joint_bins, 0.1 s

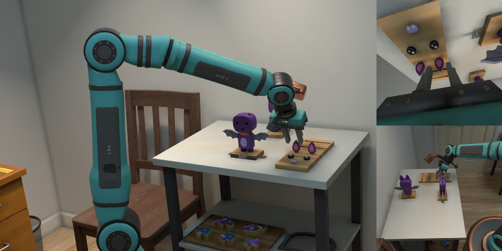R joints 63 0 115 26 52 -64, 408 -522 69, 43 -9 -90, 22 97 1, 35. Camera -1239 -808 642, 89 36 -28, 35 -93 -10

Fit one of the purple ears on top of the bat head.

127 129 129 129 126 128 80
